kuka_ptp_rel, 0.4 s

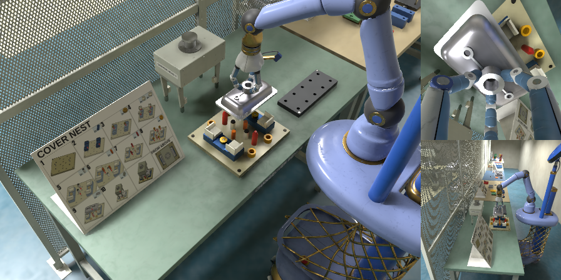R joints -6 18 14 104 -5 59 -87, 469 135 195, 0 0 -100, -34 94 0, 31, tips 0 -23 146, 21 13 146, -20 12 146. Torso joints 573. Base. Camera -167 977 1146, 45 -47 -76, -72 -70 0

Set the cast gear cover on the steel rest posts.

PTP_REL {A1 -5.49, A2 2.43, A3 1.68, A4 2.47, A5 -1.60, A6 -4.63, A7 8.16}
GRIP(16.6)
SET_middle({middle_x -1.0, middle_y -1.2, middle_z -0.1})
